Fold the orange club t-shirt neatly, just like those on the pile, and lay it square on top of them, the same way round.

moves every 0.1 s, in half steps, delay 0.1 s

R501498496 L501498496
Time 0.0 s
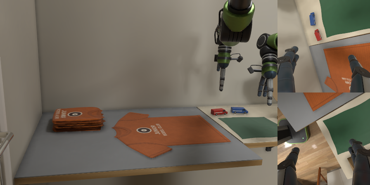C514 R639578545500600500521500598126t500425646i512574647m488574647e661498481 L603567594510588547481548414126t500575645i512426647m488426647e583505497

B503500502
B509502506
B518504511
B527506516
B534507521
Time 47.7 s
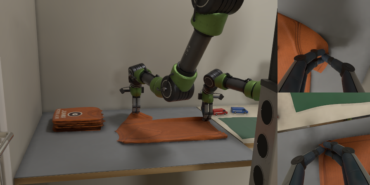C514 R591622603500600500510500401000t500494642i512506644m488507644e642561514 L499618611500600500489500599000t500504642i512494645m488496644e539563516

Lt500511503i500492502m500492502
L502496500t500508501i500493501m500492501
L502496502
L502496502498500498500t500505500i500495500m500494500
hold
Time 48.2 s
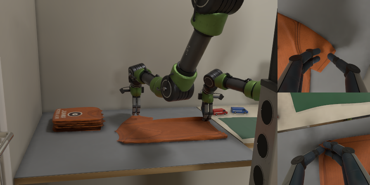C514 R591622603500600500510500401000t500494642i512506644m488507644e642561514 L499618612500600500489500599019t500519646i512483647m488483647e539563516

Lt500504500i500495500m500495500
L502498500t500503500
Lt500504500i500495500m500495500
L500498500
hold
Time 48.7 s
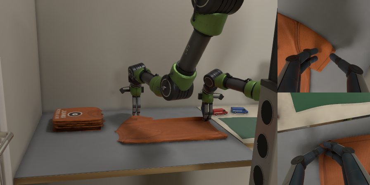C514 R591622603500600500510500401000t500494642i512506644m488507644e642561514 L499618612500600499489501599032t500525646i512476647m488476647e539562517

Lt500501500
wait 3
L503498497
L503496497
L503496497
L503496497
hold
hold
L502504498
L502512498
L503518497
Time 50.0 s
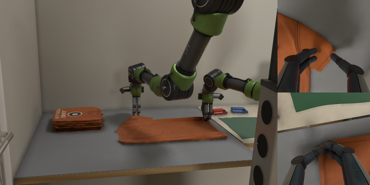C514 R591622603500600500510500401000t500494642i512506644m488507644e642561514 L499618612500600499489501599034t500526646i512475647m488475647e539562517

L504520499
L504518499
L504518499
L504518499502500502500
L503518497
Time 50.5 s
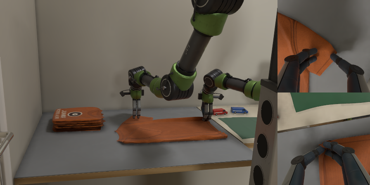C514 R591622603500600500510500401000t500494642i512506644m488507644e642561514 L500622612500600499489501599034t500526646i512475647m488475647e539562517

L503512497
Lt500499500i500501500m500501500
L503504495t500496499i500503499m500503499
L503504493t500492498i500506499m500506499
L503504493t500488497i500509498m500509498
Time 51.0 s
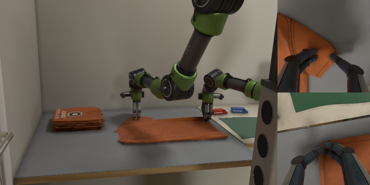C514 R591622602500600500510500401000t500494642i512506644m488507644e642561514 L500624612500600500489500599030t500523645i512477646m488476646e539562516

L502504491t500486495i500511497m500511497
L502502491t500489496i500510497m500510497
L502500491t500495499i500506499m500506499
L503498493t500500502i500502501m500502501
L503498493t500502502
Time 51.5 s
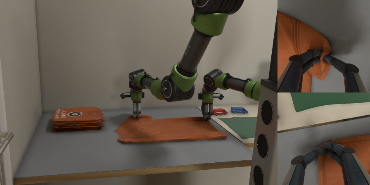C514 R591622603500600500510500401000t500494642i512506644m488507644e642561514 L500625611500600500489500599003t500509641i512489643m488488643e540563515

L504498491t500502502m500499502
L504500491i500499501
L502500491t500502501m500498501
L502500491t500501501m500499501
L502500491t500499501i500500501m500500501
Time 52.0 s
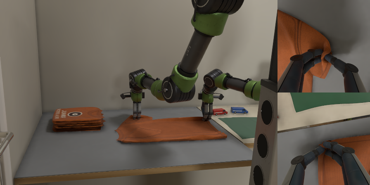C514 R591622603500600500510500401000t500494642i512506644m488507644e642561514 L500624610500600500489500599005t500511643i512489644m488489645e540564514

Lt500497499i500502500m500501500
L503502493t500493497i500506498m500505498
L502502491t500492497i500507498m500506498
L502500491t500493497i500506498m500506498
L502500491t500491496i500507498m500507498
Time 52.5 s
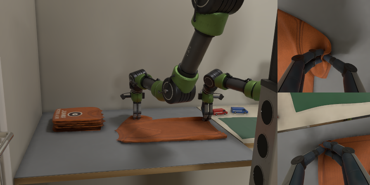C514 R591622603500600500510500401000t500494642i512506644m488507644e642561514 L500625608500600500489500599000t500507642i512492644m488492644e541564513

L502500491t500489495i500509497m500509497
L504500491t500486493i500511496m500511496
Lt500484491i500513494m500513494
L503500493t500483491
L503500493i500513494m500513494
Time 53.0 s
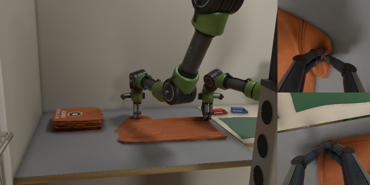C514 R591622603500600500510500401000t500494642i512506644m488507644e642561514 L501625607500600500489500599000t500507642i512494644m488493644e541565512

L502500491
hold
Lt500483491
hold
hold
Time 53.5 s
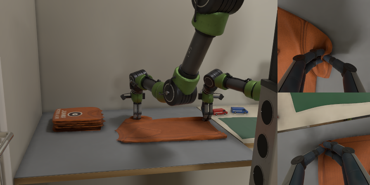C514 R591622603500600500510500401000t500494642i512506644m488507644e642561514 L501625606500600500489500599000t500507642i512494644m488493644e541565511

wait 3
L502492498
R502496498 L501486496
R501492496502500500500 L503476495502500502500
R503490495504500501500 L503466493504500501500
R503490493506500501500 L504460489506500501500
R504490491507500503500 L503456485508500500500
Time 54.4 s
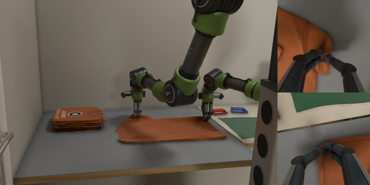C514 R591621602500600502510502401000t500494642i512506644m488507644e643562513 L501620606500600502489498599000t500507642i512494644m488493644e542566509

R504488491507500503500 L504456483509500502500
R502488491509500502500 L504458481509500502500
R502490491508500500500 L505462478509500502500
R502492489509500502500 L505464476509500502500
R504492489511500502500 L506468474509502502500
